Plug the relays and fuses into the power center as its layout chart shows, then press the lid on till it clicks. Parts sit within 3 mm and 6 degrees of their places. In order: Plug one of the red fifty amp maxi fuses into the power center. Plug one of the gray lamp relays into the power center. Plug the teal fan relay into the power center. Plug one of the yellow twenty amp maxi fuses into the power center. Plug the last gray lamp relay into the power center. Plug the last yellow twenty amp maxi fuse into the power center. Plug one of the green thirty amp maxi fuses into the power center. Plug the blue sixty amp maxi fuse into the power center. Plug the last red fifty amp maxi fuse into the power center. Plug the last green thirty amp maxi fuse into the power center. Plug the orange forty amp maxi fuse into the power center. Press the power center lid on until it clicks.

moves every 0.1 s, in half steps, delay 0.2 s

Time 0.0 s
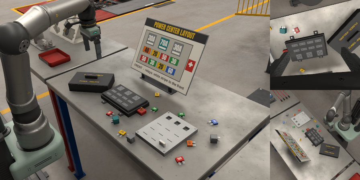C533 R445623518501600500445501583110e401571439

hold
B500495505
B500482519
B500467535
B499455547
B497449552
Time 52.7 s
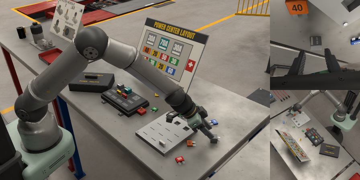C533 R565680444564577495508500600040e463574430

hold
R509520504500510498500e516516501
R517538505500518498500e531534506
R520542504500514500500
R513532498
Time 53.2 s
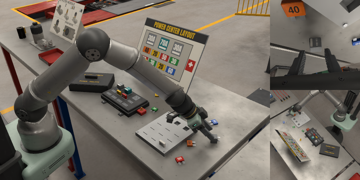C533 R566683445564576492513500599040e465575431

R509524498
R506518499
hold
hold
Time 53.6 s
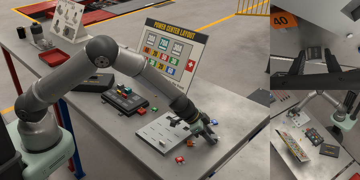C533 R569691445564577489517500599040e470582431

hold
hold
R500500500500500500460
hold
hold
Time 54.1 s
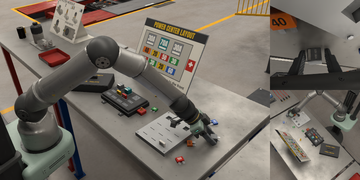C533 R569691445564576489517500599037e470582431

hold
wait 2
R500488500
R500474500
R495462503504500503500
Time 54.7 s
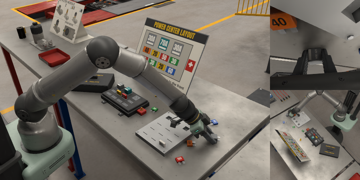C533 R569690445564576489517500599027e470582432

R490456508507502505500
R481462515512502511500
R473472523519504516500
R460476535527508526500
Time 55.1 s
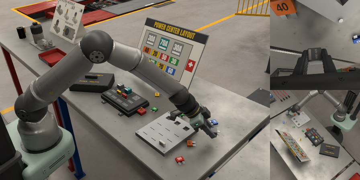C533 R568682446561579492518496598027e467578432

R447474551534508533500
R428474565536510536500
R413476579535512540500
R408480586531510539500e491504465
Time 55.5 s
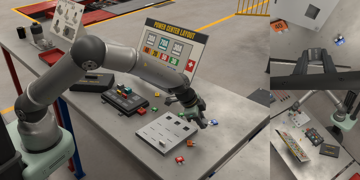C533 R555675457541591510528477593027e461576417

R408484584529510538500
R408488584525510538500
R406490585521510537500
R406492585521510537500
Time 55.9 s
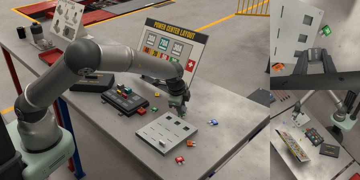C533 R538671474519595526541468585027e459576413

R406494583521510539500
R406498583518512540500
R406502585518512544500
R406504585517510550500
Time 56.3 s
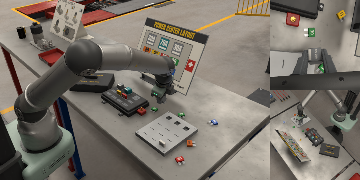C533 R517670492495591540557469576027e460577412

R409508580517510556500
R420518572517510560500
R436524557513508558500
R460526535507504538500
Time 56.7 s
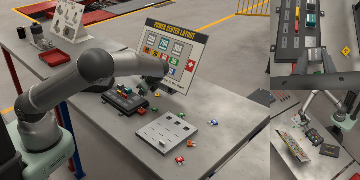C533 R497671511466577553572485568027e467584414

R483522515503502515500
R495514503
R500510500
hold
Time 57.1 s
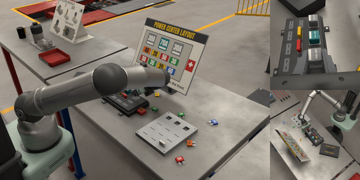C533 R489676517450564558576499565027e475597415

hold
hold
R500502500500500502500
R500508498
R500512498
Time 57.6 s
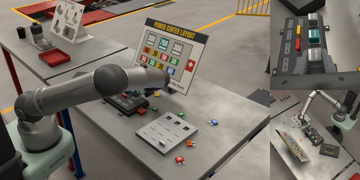C533 R489677517450565558576499565027e476597415

R500514500
R500510502
hold
R500504500
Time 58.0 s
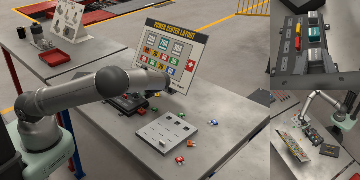C533 R489679517450564558576500565027e476599415

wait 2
R500508500
R500512500
R500518500
R500524500
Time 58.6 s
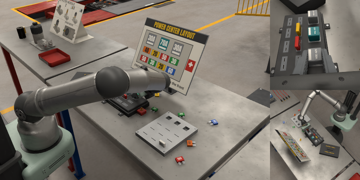C533 R489679517450564558576500565027e477600415

R500522500
R500516500
hold
hold
R500506500
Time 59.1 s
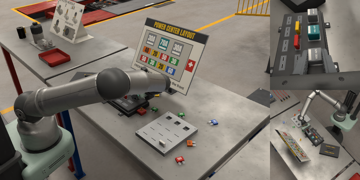C533 R489681517450564558576500565027e477601415

R500498500
R500494500
hold
hold
R500494500500500500510
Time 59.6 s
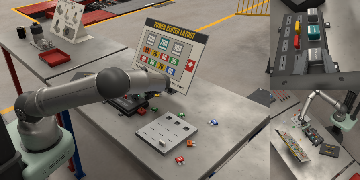C533 R489681517450565558576500565027e477600415

R500494500502500500506
hold
hold
hold
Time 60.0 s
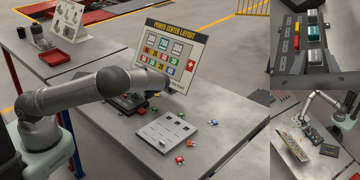C533 R489680517450565558576500565037e477599415

hold
R505474493
R513450486499500496500
R516446489495498475500
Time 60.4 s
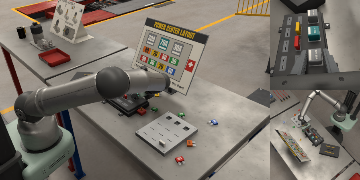C533 R490678517450564558576500565033e476599414

R521454498491494451500
R526472511487490432500
R532492523481486423508
R535506531474484424500
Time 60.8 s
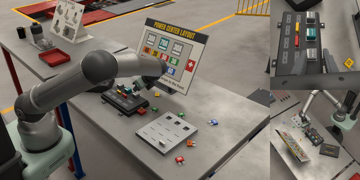C533 R494668516467578553572483568033e469586415

R538512536472482427500
R536516534472484437500
R531516529471488449500
R528514524472490456500
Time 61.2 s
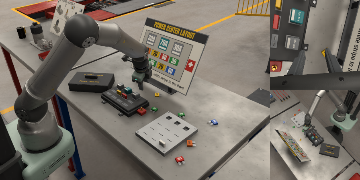C533 R502670523511593535546464581041e456566435

R524516521473490460500e462488598
R521516518473490462500
R519518516469492463500
R519522516459492459500
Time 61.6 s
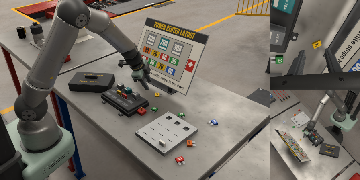C533 R507673528539590518527470591041e446560459

R520524514454490454500
R518524510463492462500
R513520505474496475500
R508514500484500487500
